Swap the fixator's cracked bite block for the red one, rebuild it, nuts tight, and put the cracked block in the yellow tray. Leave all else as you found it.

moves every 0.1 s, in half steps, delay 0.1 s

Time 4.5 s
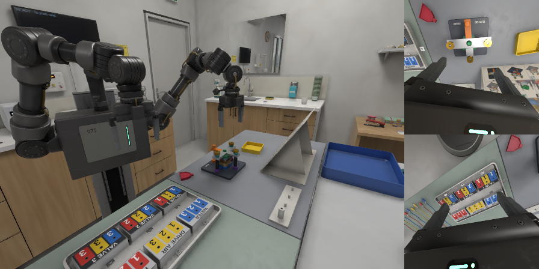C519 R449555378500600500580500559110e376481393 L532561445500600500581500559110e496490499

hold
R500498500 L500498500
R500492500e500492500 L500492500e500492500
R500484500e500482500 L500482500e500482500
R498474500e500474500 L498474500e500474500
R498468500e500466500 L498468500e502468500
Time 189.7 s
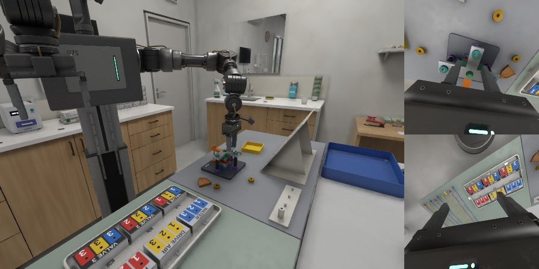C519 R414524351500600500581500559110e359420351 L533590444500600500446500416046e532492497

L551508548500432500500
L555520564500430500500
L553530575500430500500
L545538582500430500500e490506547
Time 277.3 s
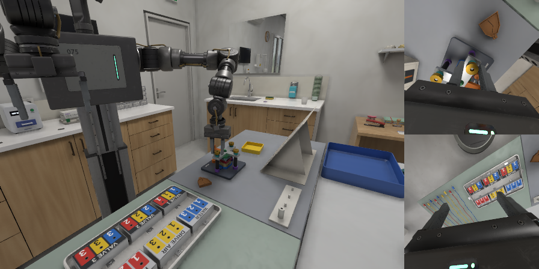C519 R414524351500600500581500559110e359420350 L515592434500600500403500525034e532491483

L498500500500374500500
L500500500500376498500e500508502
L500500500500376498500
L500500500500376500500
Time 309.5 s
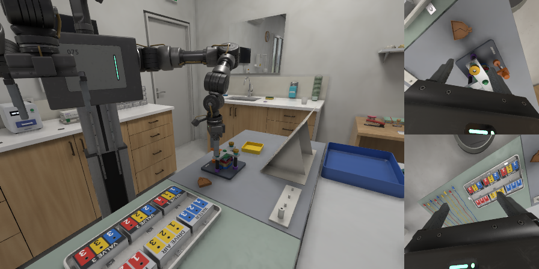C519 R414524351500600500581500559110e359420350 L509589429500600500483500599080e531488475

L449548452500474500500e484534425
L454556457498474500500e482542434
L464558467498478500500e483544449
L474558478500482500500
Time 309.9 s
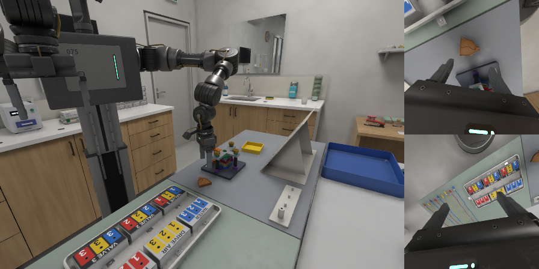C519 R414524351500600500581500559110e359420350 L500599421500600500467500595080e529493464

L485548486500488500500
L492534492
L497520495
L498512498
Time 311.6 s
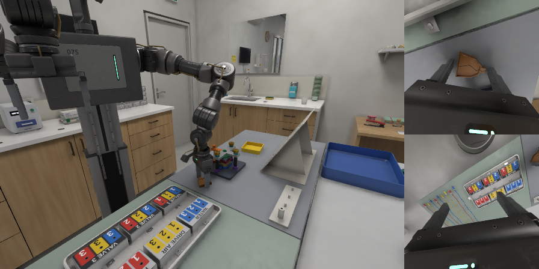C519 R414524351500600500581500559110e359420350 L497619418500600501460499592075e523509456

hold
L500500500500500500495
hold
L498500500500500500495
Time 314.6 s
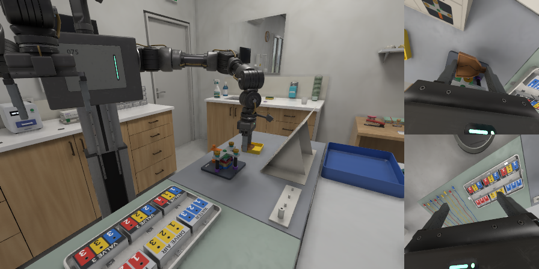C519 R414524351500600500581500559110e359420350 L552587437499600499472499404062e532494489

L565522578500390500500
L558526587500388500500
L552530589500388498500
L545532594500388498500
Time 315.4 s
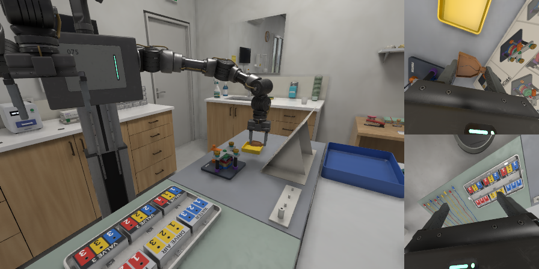C519 R414524351500600500581500559110e359420350 L572598471500600500594500467062e529502505

L512532601500388500500
L507530590502388500500
L504526575502392500500
L502522556500412498500
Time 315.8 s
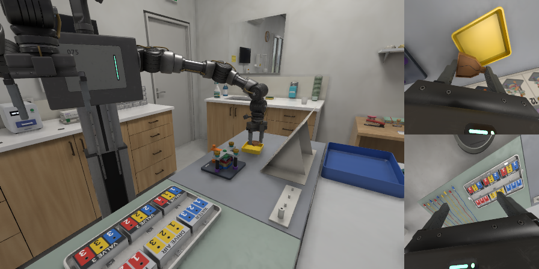C519 R414524351500600500580500559110e359420350 L575605492500600500589500546062e527505514

L499518539500438498500
L500512520500464500500
L500508510500484500500
L497504503500496500500
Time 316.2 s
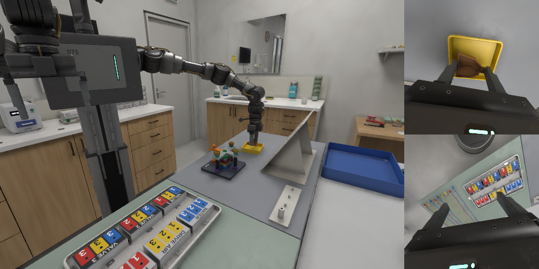C519 R414524351500600500581500559110e359420350 L576609501500600500556500583062e525508517

hold
hold
L500500498500500500500
hold
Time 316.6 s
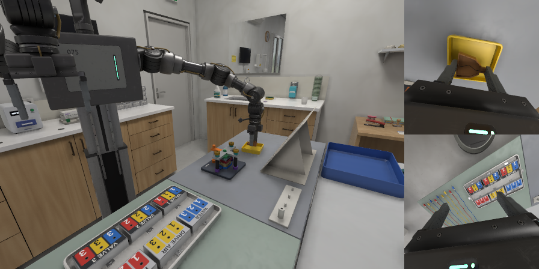C519 R414524351500600500581500559110e359420350 L575610501500600500555500583062e525508518

hold
L500508502500492500500
L499516504500486500500
L499524504
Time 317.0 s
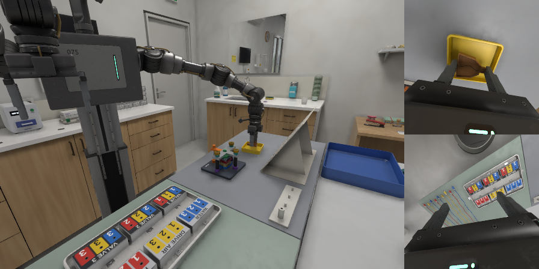C519 R414524351500600500580500559110e359420350 L575611502500600500551500586062e525509517

L500528502
L500526500
L498524498
L498516500
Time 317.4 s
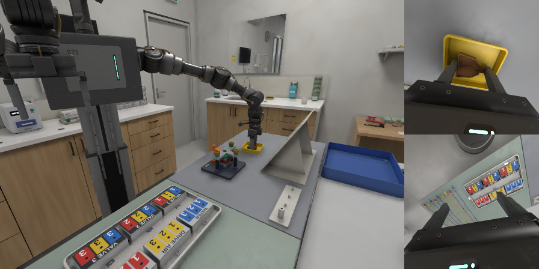C519 R414524351500600500580500559110e359420350 L575617502500600500550500587062e525513514

L500508502500500500510
L500502500500500500508
L500500500
L500498500
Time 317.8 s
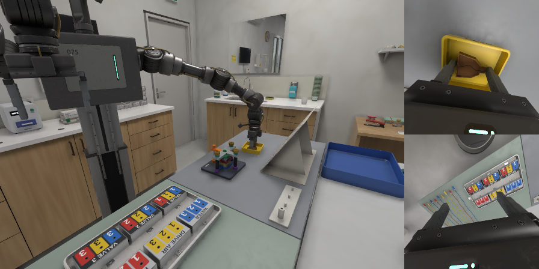C519 R414524351500600500581500559110e359420350 L575618502500600500550500587070e525514513

hold
hold
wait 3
L500492500
L500480500
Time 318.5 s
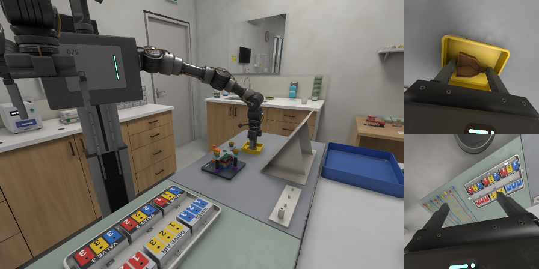C519 R414524351500600500581500559110e359420350 L575618502500600500550500587070e525513513

L500462500
L500446500
L498428500
L500416498
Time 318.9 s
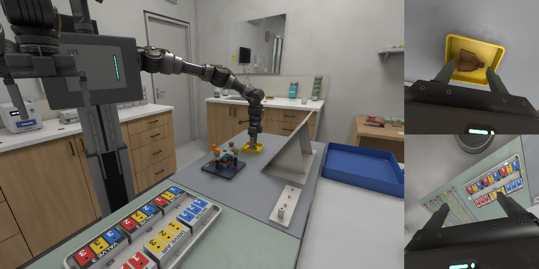C519 R414524351500600500581500559110e359420350 L576609502500600500550500587070e525506519

L500422500
L500434500
L500454500
L500470498
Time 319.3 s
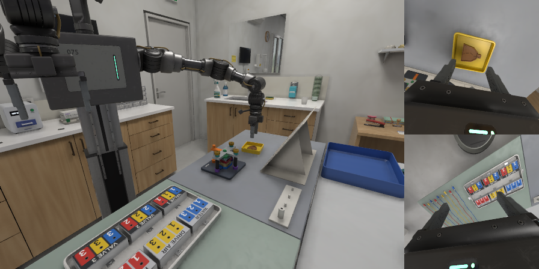C519 R414524351500600500581500559110e359420350 L576594502500600500550500587070e524499524

L500484500
L500492500
L500496500
hold
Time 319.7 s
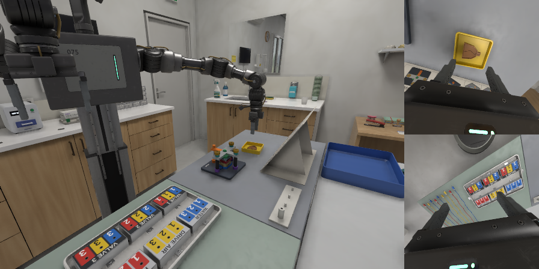C519 R414524351500600500581500559110e359420350 L576590502500600500550500587070e524498525

hold
hold
hold
hold
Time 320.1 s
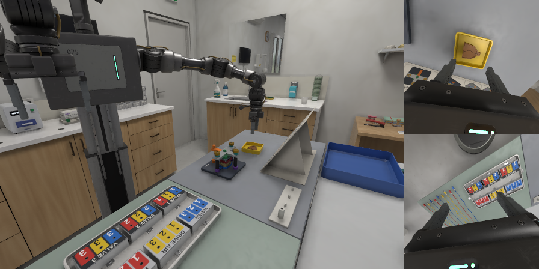C519 R414524351500600500581500559110e359420350 L576590502500600500550500587070e524498525

hold
hold
hold
hold
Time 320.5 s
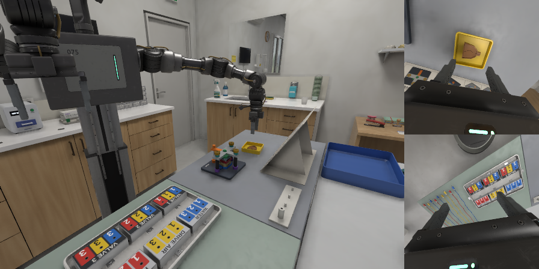C519 R414524351500600500581500559110e359420350 L576590502500600500550500587070e524498525

done
